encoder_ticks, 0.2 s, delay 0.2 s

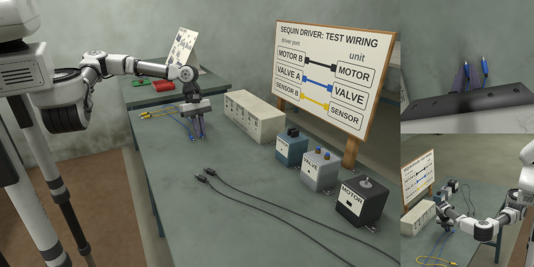R joints -75 98 94 117 68 70 -127, 655 49 15, 0 -35 -94, -100 1 0, 11. Torso joints 589. Base. Camera 312 -751 484, 35 81 -48, 90 -42 -6
1190,3163,3120,3383,2826,2841,606,11,589,0,0,2048

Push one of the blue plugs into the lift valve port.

1203,3184,3061,3391,2809,2875,702,0,589,0,0,2048
